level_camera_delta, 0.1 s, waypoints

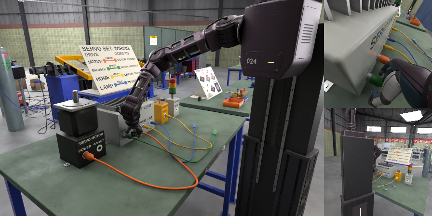R -167 427 904, -43 90 5, 58 24 78, 21, tips 13 16 91, 14 63 92, 5 36 62, -8 34 55, -18 33 50. Base. Camera 471, 0 29 96, 100 1 0

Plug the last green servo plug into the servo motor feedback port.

R501500500500500500501t500499500i500500500m500500499r500500500l500500500 B500500500
